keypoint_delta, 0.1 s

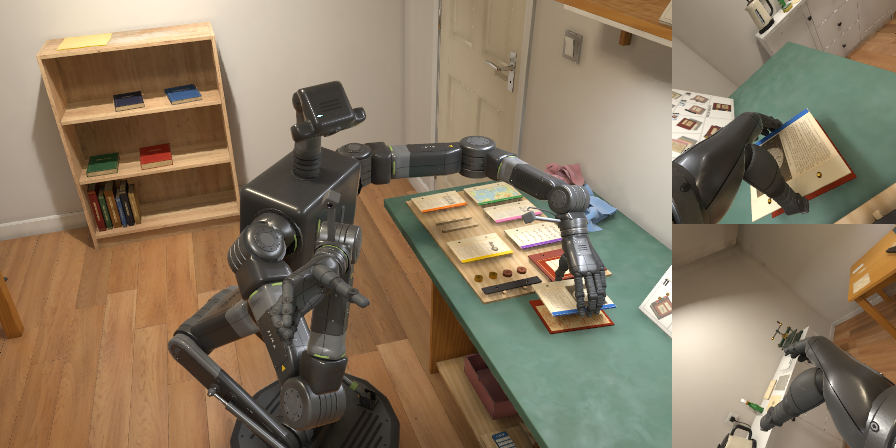R -49 565 695, 38 -4 -92, -92 0 -39, 96, tips 15 -12 123, 21 106 124, 4 106 125, -13 107 122, -28 104 102. L 490 904 1132, -3 100 -5, -14 5 99, 96, tips 15 18 120, 21 -111 122, 4 -110 124, -13 -111 120, -28 -103 103. Base. Camera 955, -3 51 86, 100 6 0

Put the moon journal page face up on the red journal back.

R500500500500500500500500500 L500516500t500498501i500504502m500501500r500500500l500500500 B500500500
